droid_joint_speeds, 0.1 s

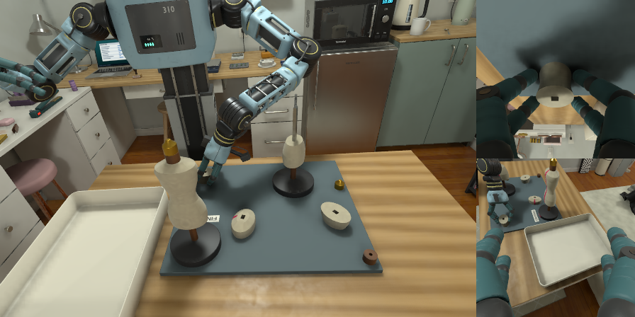R joints 25 48 9 108 -83 88 -134, 496 -256 1158, 40 75 -52, 91 -39 13, 112, tips 19 -66 131, 19 66 131, -19 66 131, -19 -66 131. L joints 44 49 -70 101 84 -63 -147, 415 110 837, -8 -48 -87, 99 -14 -1, 38, tips 19 27 131, 19 -28 131, -19 -28 131, -19 27 131. Torso joints 737. Base. Camera 1058 239 1322, -82 -4 -56, 1 100 -9

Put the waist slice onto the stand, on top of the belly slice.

[0.00, 0.00, 0.00, 0.00, 0.00, 0.00, 0.00, 0.00, 0.000, 0.000, 0.000, 0.000, 0.000, 0.000, 0.000, 0.000, 0.000, 0.000, 0.000, 0.000, 0.00, 0.00, 0.00, 0.00, 0.00, 0.00, 0.00, 0.85, 0.000, 0.011, -0.005, 0.000, 0.000, 0.000, 0.000, 0.000, 0.000, 0.000, 0.000, 0.000, 0.000, 0.000, 0.000, 0.00]
